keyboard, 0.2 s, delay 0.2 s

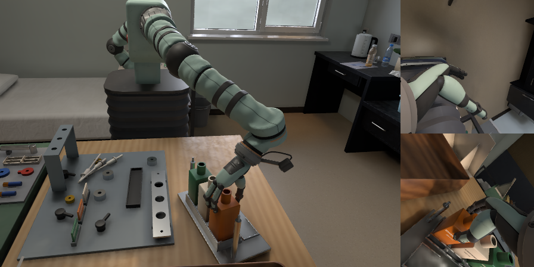R 79 459 512, 0 100 0, -90 0 -44, 47, tips 12 9 104, 18 68 105, 3 69 105. L -79 657 1531, 89 10 -45, -3 -96 -27, 81, tips 13 10 103, 18 -89 104, 3 -90 105. Base. Camera 1469, 2 47 88, 100 -4 0

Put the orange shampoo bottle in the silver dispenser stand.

R> f2 x15
